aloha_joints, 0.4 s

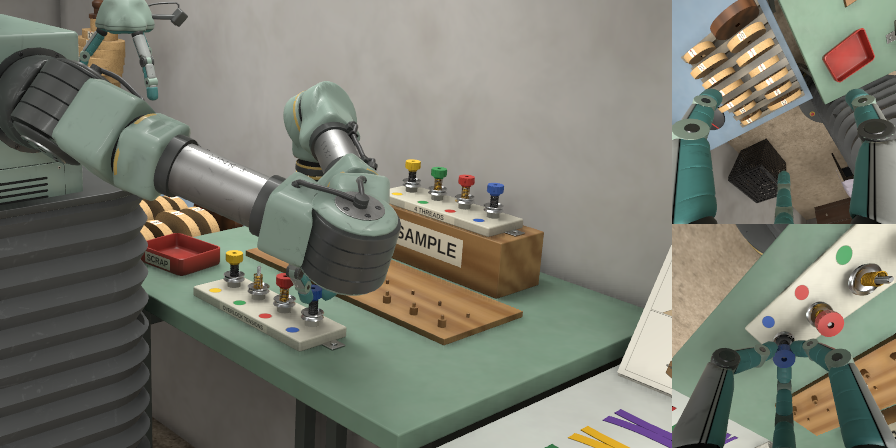R joints 51 64 -46 134 -147 136 173, 346 -310 67, 0 1 -100, 95 32 0, 17, tips 0 -16 146, 15 8 146, -15 9 146. L joints 121 51 -95 120 -104 119 -60, 382 230 260, 0 0 -100, 0 -100 0, 142, tips 0 82 147, 71 -41 147, -71 -41 147. Torso joints 300. Base. Camera -494 -1268 559, 64 70 -30, 75 -66 4
[2.115, 0.884, -1.664, 2.099, -1.810, 2.072, -1.046, 1.00, 0.000, 0.082, 0.147, 0.071, -0.041, 0.147, -0.071, -0.041, 0.147, 0.891, 1.110, -0.802, 2.335, -2.571, 2.370, 3.025, 0.12, 0.000, -0.016, 0.146, 0.015, 0.008, 0.146, -0.015, 0.009, 0.146, 0.300, 0.000, 0.000, 0.000]

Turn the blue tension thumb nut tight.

[2.115, 0.884, -1.664, 2.099, -1.810, 2.072, -1.046, 1.00, 0.000, 0.082, 0.147, 0.071, -0.041, 0.147, -0.071, -0.041, 0.147, 0.946, 1.130, -0.873, 2.340, -2.522, 2.305, 2.735, 0.14, 0.000, -0.019, 0.146, 0.017, 0.009, 0.147, -0.016, 0.010, 0.146, 0.300, 0.000, 0.000, 0.000]
